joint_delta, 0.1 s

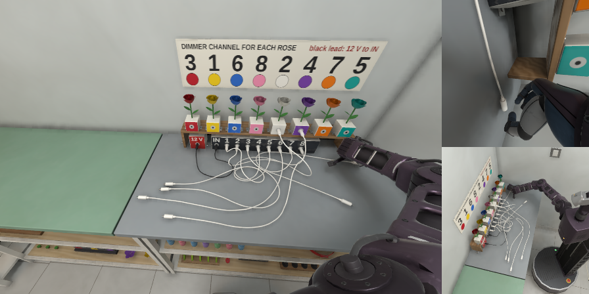R joints 32 82 -58 64 27 -52 41, 334 -734 31, -43 -57 -70, 79 -62 3, 9, tips 14 24 91, 15 55 91, 6 37 62, -9 34 55, -19 33 49. Torso joints 637. Base. Camera 127 -37 543, 67 -29 -68, -39 -92 0

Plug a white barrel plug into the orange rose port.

R506486503482489494501500t500500500i500500500m500500500r500500499l500500500 B500500500
